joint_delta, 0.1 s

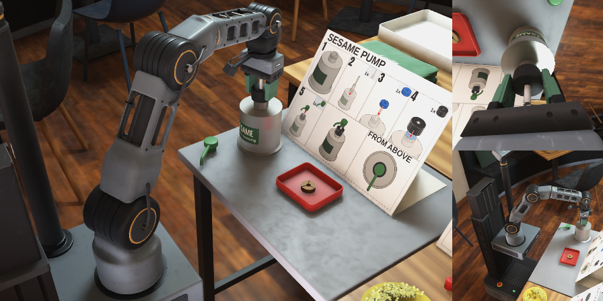R joints -23 25 77 -1 76 6, 525 199 167, 2 0 -100, -30 95 -1, 49. Torso joints 343. Base. Camera -174 -798 885, 41 69 -60, 86 -52 -1

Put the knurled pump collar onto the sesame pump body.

R500502503503499789490 B500500500
